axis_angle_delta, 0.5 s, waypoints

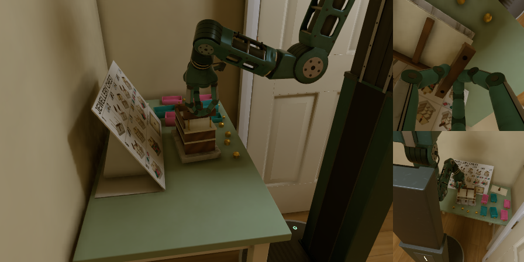R 412 -108 969, -1 -2 -100, -3 100 -2, 7, tips 0 -23 153, 6 3 147, -6 3 148. Base. Camera 592 627 1331, -19 -85 -49, -97 23 -1

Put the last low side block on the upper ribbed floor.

position: -0.1 0.0 -1.1; gripper: 1.4; thumb: 0.0 4.2 -3.0; index: -0.9 -2.2 -1.2; middle: 1.1 -2.2 -1.3
base: 0.0 0.0 0.0
